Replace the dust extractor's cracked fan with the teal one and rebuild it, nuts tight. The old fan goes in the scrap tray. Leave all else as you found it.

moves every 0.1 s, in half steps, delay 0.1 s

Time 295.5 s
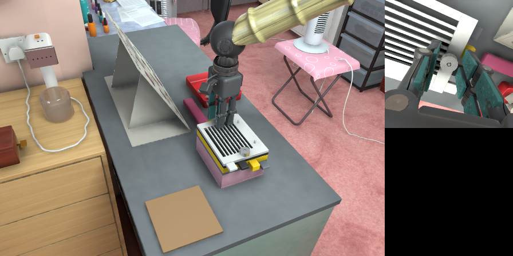C540 R523644433500600500453500588034e619524397

hold
hold
R500472500
R499446502500498500500
R495440512500482500500e521496503
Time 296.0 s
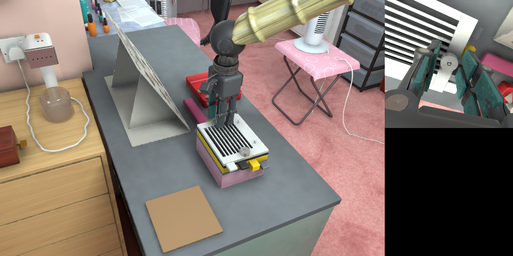C540 R523643433500600500453500588035e620523397

R490458525500462500500e520516524
R482488554500434500500e512546551
R474514570500410500500e500572570
R471532577502400500500e493584574
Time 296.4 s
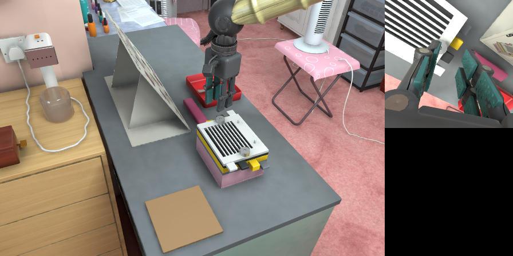C540 R521633439500600500430500571035e624526401

R471540577502400500520e487586567
R474558572502402500500e482590560
R475576568500410502520e476590553
R479580557500424502500e477582543
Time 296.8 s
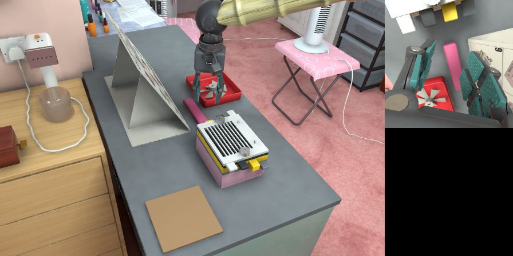C540 R515640453500600500401501514049e621545416

R482568544502440501500e481566531
R490542525502464501500
hold
hold
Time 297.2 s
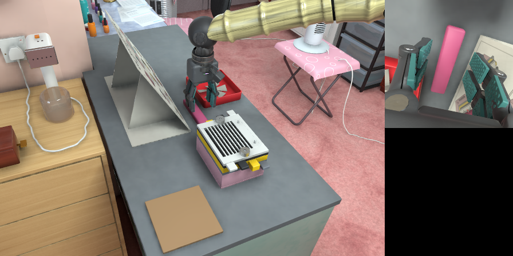C540 R510656465500600499408500462059e616559423

hold
R498524500500500500490
R496548501
R496550501
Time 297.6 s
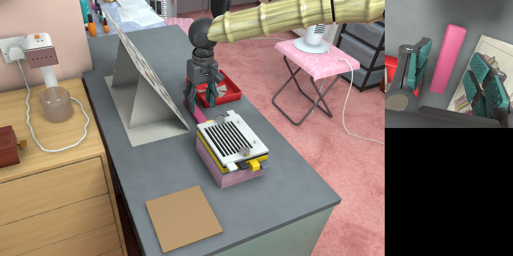C540 R510657465500600500408500461058e616560423

R498538500
R500528498
R500526498e499514506
R500518498e501512506
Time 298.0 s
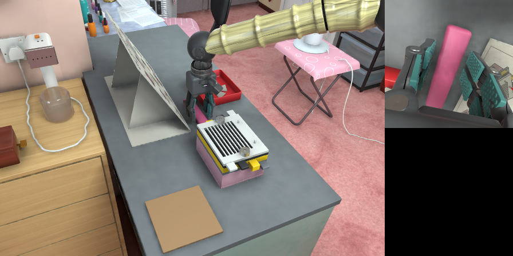C540 R510667465500600500408500461049e614564424

hold
hold
R500496498502500500460
R500500500502500500460
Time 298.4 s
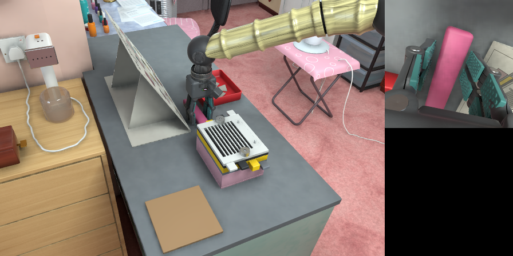C540 R510669465500600500408500461049e614565425

R500500500500502500460
R500500500500502500490
R500500500500500500490
R500500498500500500490
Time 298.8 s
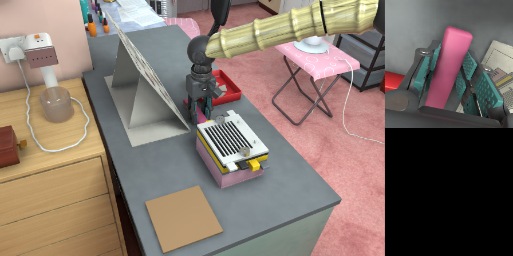C540 R510669465500600500408500462033e613565425

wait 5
R500486500
R500468500
R504440493
R510418481e528460489
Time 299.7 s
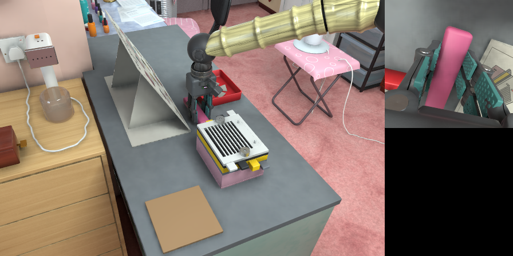C540 R510666465500600500408500462033e614563424

R519402467
R528404454
R535414442e555440479
R541430432498498499500e559448482
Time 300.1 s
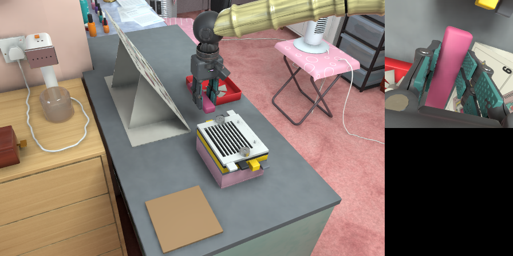C540 R514647459500600501408500462033e622552420

R551454420e565452480
R557474410e567456480
R561482403e567458480
R560484401e567460478
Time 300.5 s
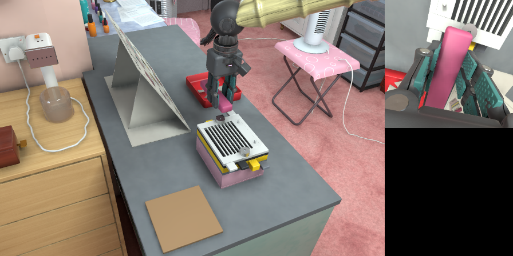C540 R525636443500600501408500461033e636541416

R563486403e564464476
R559488405e560470477
R548498425e543480483
R533514449e525492492
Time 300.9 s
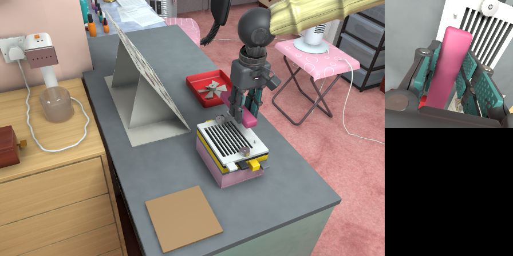C540 R538633422499600501408500461033e651532411

R514530474e505502503
R504536491e494510508
R500524498
hold
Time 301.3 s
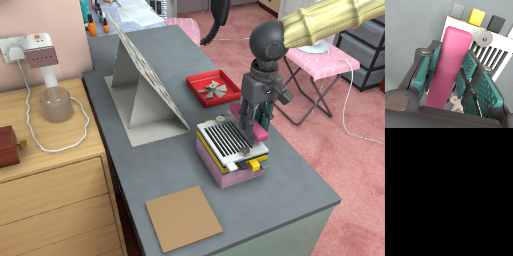C540 R543637415500600500408500461033e653532411

hold
hold
R500500500
R500506500
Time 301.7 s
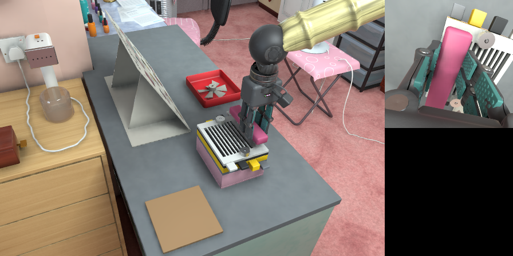C540 R543639415500600500408500461033e653533411

R500512498
R500516498500502500500
R500514500
R500510500
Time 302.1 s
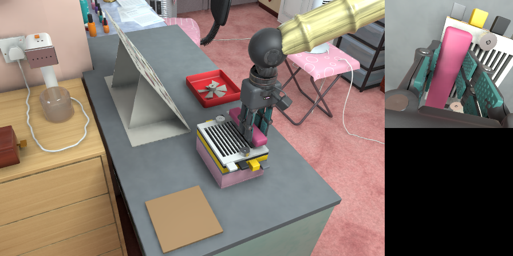C540 R543641415500600500408500461033e652533412

hold
hold
hold
R500506500
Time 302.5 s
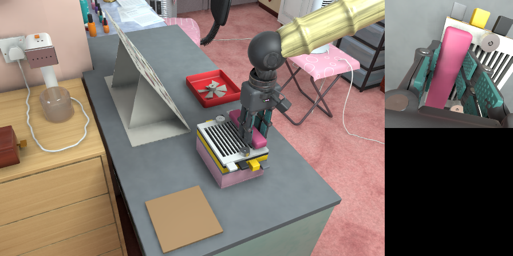C540 R543643415500600500408500462033e651533412

R500512498
R500510498
hold
hold
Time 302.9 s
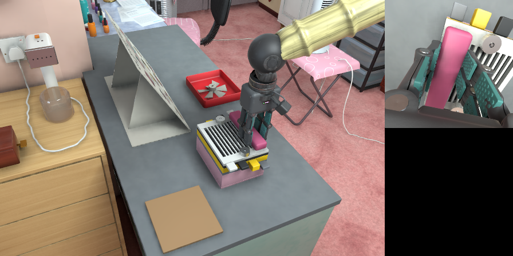C540 R543644415500600500408500462033e651533412

R498504500500500500514
hold
hold
hold
hold
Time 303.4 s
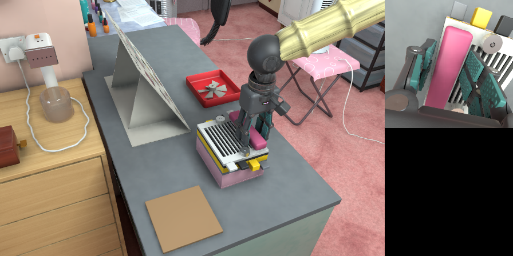C540 R543645415500600500408500462047e650533412

hold
R500500500
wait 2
R500470498e512496497
R501444498500500500506e522488490
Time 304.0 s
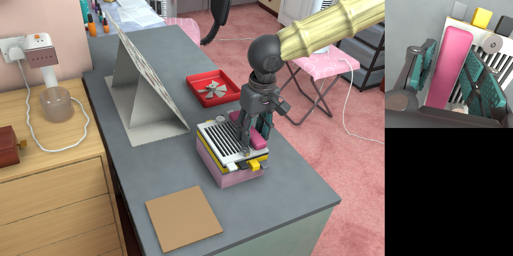C540 R543645415500600500408500462048e650533412

R512434489e531480484
R523440476500500500521e538480480
R536446462e550478478
R548448451500500500518e559478473
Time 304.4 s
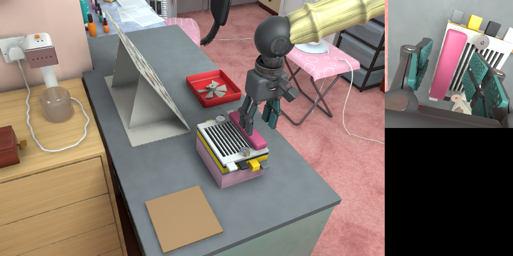C540 R545632413500600500408500462065e657530409

R555448446e565480472
R556450443500500498518e565484472
R554452444e563486472
R555452446498500499518
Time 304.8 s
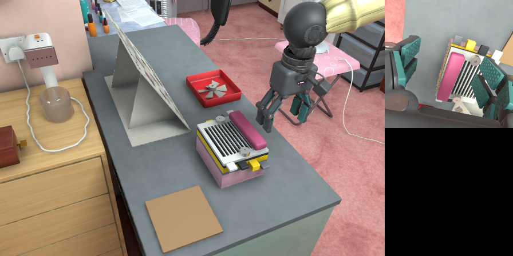C540 R557621402500600501408500462094e671526403

R555452446e567508488
R551454449e567538515
R532472470e540536521
R510492489e513516511
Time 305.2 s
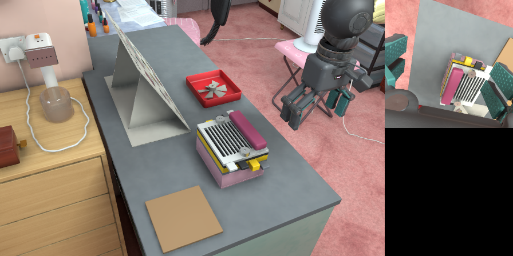C540 R567612392499600500408500462112e686528401

hold
hold
hold
hold
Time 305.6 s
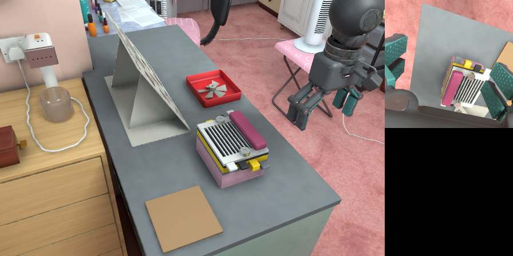C540 R570609389500600500408500462112e688530403

R500500500
hold
hold
hold
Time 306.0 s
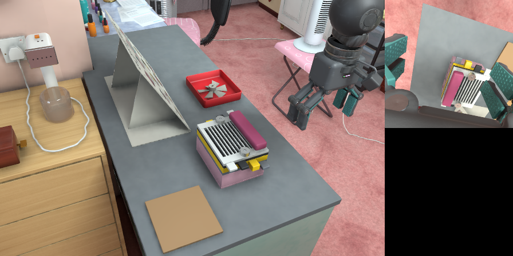C540 R570609389500600500408500462112e688530403

hold
hold
hold
hold
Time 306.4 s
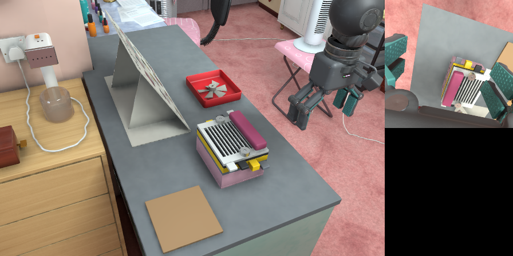C540 R570609389500600500408500462112e688530403

hold
hold
hold
hold
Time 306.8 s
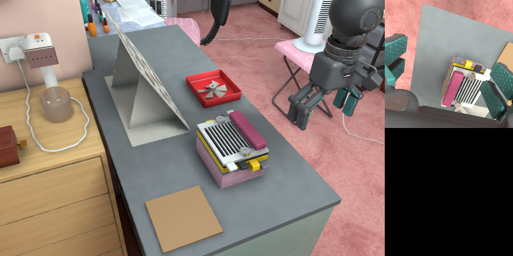C540 R570610390500600500408500462112e688530403

done
